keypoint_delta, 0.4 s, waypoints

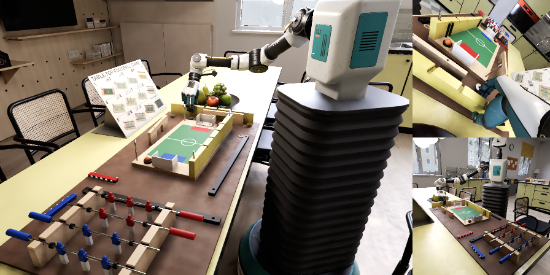R -66 484 1314, 0 100 0, -33 0 -94, 37, tips 15 21 124, 24 73 125, 6 73 126, -10 41 66, -21 39 60. Base. Camera 1286, 0 45 90, 100 0 0

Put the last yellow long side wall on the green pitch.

R500500500496500487505500515t500507500i500493500m500490500r500500500l500501499 B500500501
